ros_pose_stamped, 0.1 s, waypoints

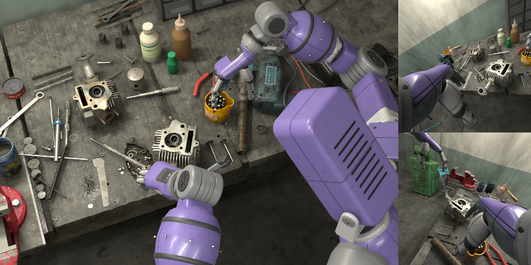R 504 -253 138, -14 29 -95, 76 65 9, 55, tips 15 -1 124, 15 94 125, 6 44 74, -10 40 66. L 511 66 192, 3 -11 -99, -98 19 -6, 80, tips 15 1 124, 21 -94 125, 4 -95 125, -12 -95 122. Camera 105 655 1464, 27 -49 -83, -90 -43 -4
right_pose: {position: {x: 0.5043, y: -0.2525, z: 0.1385}, orientation: {x: -0.406, y: -0.899, z: -0.104, w: 0.124}}
right_gripper: {position: 0.0552}
right_thumb: {thumb_x: 0.0153, thumb_y: -0.0013, thumb_z: 0.1245}
right_index: {index_x: 0.0153, index_y: 0.0941, index_z: 0.1252}
right_middle: {middle_x: 0.0059, middle_y: 0.0437, middle_z: 0.0743}
right_ring: {ring_x: -0.0102, ring_y: 0.0400, ring_z: 0.0663}
left_pose: {position: {x: 0.5113, y: 0.0662, z: 0.1922}, orientation: {x: 0.634, y: -0.771, z: 0.054, w: 0.022}}
left_gripper: {position: 0.0804}
left_thumb: {thumb_x: 0.0153, thumb_y: 0.0011, thumb_z: 0.1243}
left_index: {index_x: 0.0210, index_y: -0.0939, index_z: 0.1255}
left_middle: {middle_x: 0.0040, middle_y: -0.0948, middle_z: 0.1253}
left_ring: {ring_x: -0.0125, ring_y: -0.0951, ring_z: 0.1216}

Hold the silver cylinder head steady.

right_pose: {position: {x: 0.5065, y: -0.2397, z: 0.1321}, orientation: {x: -0.393, y: -0.911, z: -0.077, w: 0.098}}
right_gripper: {position: 0.0392}
right_thumb: {thumb_x: 0.0153, thumb_y: 0.0107, thumb_z: 0.1245}
right_index: {index_x: 0.0153, index_y: 0.0811, index_z: 0.1252}
right_middle: {middle_x: 0.0059, middle_y: 0.0437, middle_z: 0.0742}
right_ring: {ring_x: -0.0102, ring_y: 0.0400, ring_z: 0.0662}
left_pose: {position: {x: 0.5237, y: 0.0603, z: 0.1774}, orientation: {x: 0.580, y: -0.809, z: 0.091, w: 0.039}}
left_gripper: {position: 0.0596}
left_thumb: {thumb_x: 0.0153, thumb_y: -0.0119, thumb_z: 0.1243}
left_index: {index_x: 0.0210, index_y: -0.0819, index_z: 0.1255}
left_middle: {middle_x: 0.0040, middle_y: -0.0828, middle_z: 0.1253}
left_ring: {ring_x: -0.0125, ring_y: -0.0831, ring_z: 0.1216}
